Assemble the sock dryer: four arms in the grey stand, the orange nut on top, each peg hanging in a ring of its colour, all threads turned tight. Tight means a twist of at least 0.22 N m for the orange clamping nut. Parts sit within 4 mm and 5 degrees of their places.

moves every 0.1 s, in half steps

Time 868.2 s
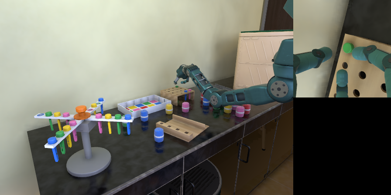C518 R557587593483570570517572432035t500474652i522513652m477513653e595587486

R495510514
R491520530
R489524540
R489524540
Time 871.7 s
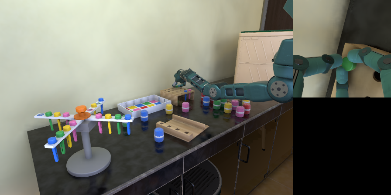C518 R554597602483570570517572432013t500491647i516509651m484509651e594577490

hold
R501500499
hold
hold
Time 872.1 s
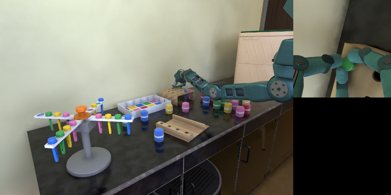C518 R554597602483570570517572432013t500491647i516509651m484509651e594578490

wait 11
R497500500
hold
hold
hold
hold
hold
hold
hold
hold
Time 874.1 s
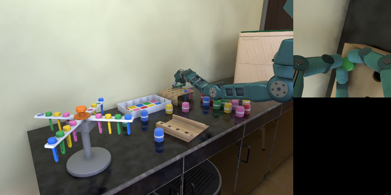C518 R554597602483570570517572432013t500491647i516509651m484509651e594577490

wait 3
R500496500
R500492500
R500488500
R501488499
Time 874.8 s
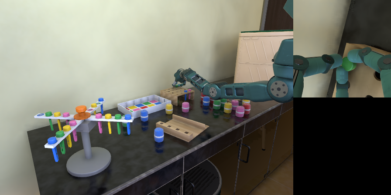C518 R554595602483570570517572432013t500491647i516509651m484509651e594577490

R503488500
R503492500
R501492501
R500488500
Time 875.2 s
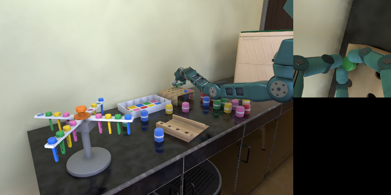C518 R554593602483570570517572432013t500491647i516509651m484509651e594577490

R500476500
R500464500
R500452500
R500452500
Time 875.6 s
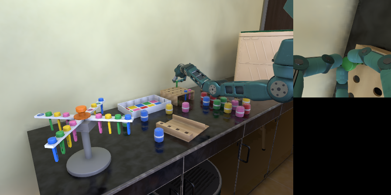C518 R554585602483570570517572433013t500491647i516509651m484509651e594574491

R500468500
hold
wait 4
R499500499
hold
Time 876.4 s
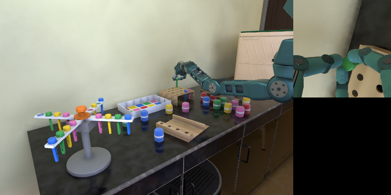C518 R554583602483570570517572432013t500491647i516509651m484509651e593572491

hold
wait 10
R501500501
hold
hold
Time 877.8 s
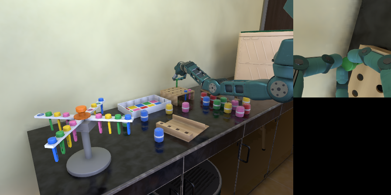C518 R554583602483570570517572432013t500491647i516509651m484509651e593572491

hold
R500478500
R503458497500502500500
R521446487500506500500
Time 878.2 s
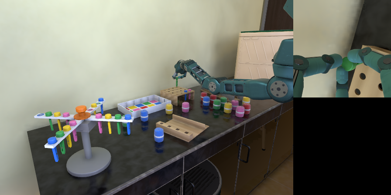C518 R555578602483570570516572432013t500491647i516509651m484509651e593570492

R542450474500512500500
R573460459500522500500
R595472445500532500500
R608484437500540500500
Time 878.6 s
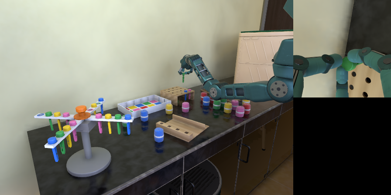C518 R568570593493569572506572431013t500491647i516509651m484509651e595579490

R611488434499546499500
R609492436499550499500
R606492436499554499500
R608492437499558499500
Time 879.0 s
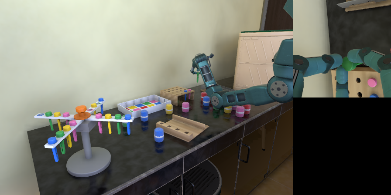C518 R592567579518569570483572433013t500491647i516509651m484509651e596589486

R608490437499560499500
R611490437499562499500
R611490437499562499500
R611490440499562499500
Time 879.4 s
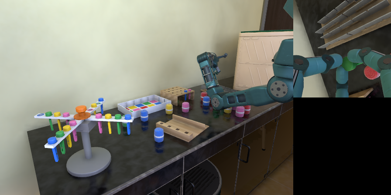C518 R615566565545570556456572446013t500491647i516509651m484509651e597590486

R611490440499564499500
R612490439499564499500
R611488440500564497500
R614488440500564497500
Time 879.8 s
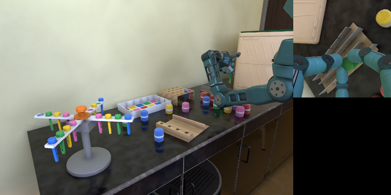C518 R638564551565570531437572470013t500491647i516509651m484509651e603588489

R612490441500560500500
R612490441500556500500
R607490444499552499500
R587492453499542499500
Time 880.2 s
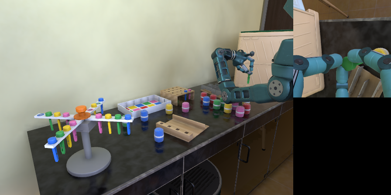C518 R661562537572570503431572498013t500491647i516509651m484509651e614584493

R560494466500528500500
R531496482500514500500
R511498494
hold
